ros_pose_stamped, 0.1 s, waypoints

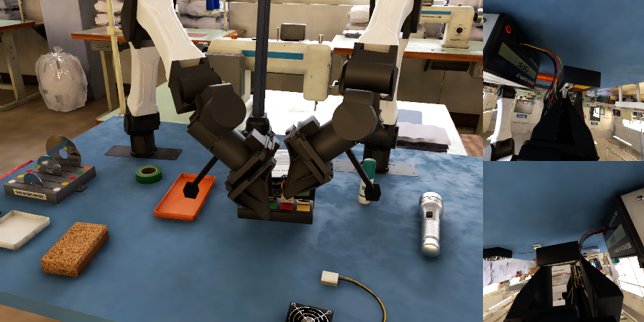R 390 58 867, 1 76 -65, -100 2 0, 47. L 377 100 893, -1 -78 -63, 100 -2 1, 6. Camera 1006 108 1255, -89 -13 -43, -15 99 0
right_pose: {position: {x: 0.3895, y: 0.0584, z: 0.8669}, orientation: {x: -0.636, y: 0.651, z: 0.292, w: 0.295}}
right_gripper: {position: 0.0474}
left_pose: {position: {x: 0.3773, y: 0.1001, z: 0.8925}, orientation: {x: 0.646, y: 0.629, z: -0.305, w: 0.306}}
left_gripper: {position: 0.0058}

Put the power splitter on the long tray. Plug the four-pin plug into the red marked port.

right_pose: {position: {x: 0.3889, y: 0.0583, z: 0.8671}, orientation: {x: -0.638, y: 0.652, z: 0.290, w: 0.287}}
right_gripper: {position: 0.0374}
left_pose: {position: {x: 0.3768, y: 0.1002, z: 0.8925}, orientation: {x: 0.642, y: 0.630, z: -0.312, w: 0.306}}
left_gripper: {position: 0.0000}
